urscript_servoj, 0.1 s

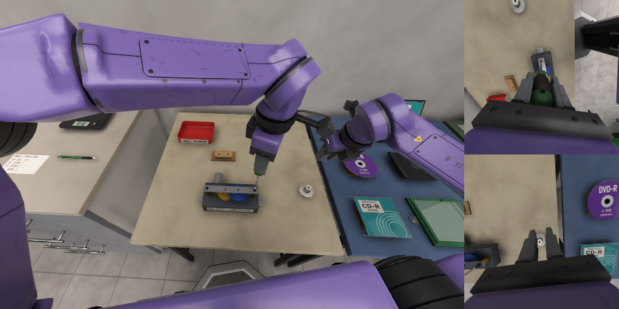R joints 164 96 32 135 46 115 10, 404 -340 156, 30 -3 -95, -11 -99 0, 20. L joints 139 -3 74 88 112 94 -73, 351 -120 240, 1 0 -100, -83 55 -1, 35. Torso joints 666. Base. Head -8 52. Camera 124 -11 575, 61 -9 -79, -15 -99 0
servoj([2.8651, 1.6713, 0.5618, 2.3643, 0.8067, 2.0060, 0.1744]) # right
rq_move(202) # right
servoj([2.4229, -0.0524, 1.2905, 1.5445, 1.9567, 1.6351, -1.2690]) # left
rq_move(159) # left
set_torso([0.666])
set_base([0.000, 0.000, 0.0000])
set_head([-0.1461, 0.9077])

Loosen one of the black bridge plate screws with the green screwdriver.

servoj([2.8653, 1.6693, 0.5599, 2.3624, 0.8093, 2.0027, 0.1757]) # right
servoj([2.4679, -0.0851, 1.2352, 1.5240, 2.0317, 1.6109, -0.6519]) # left
rq_move(186) # left
set_base([0.000, 0.000, -0.0006])
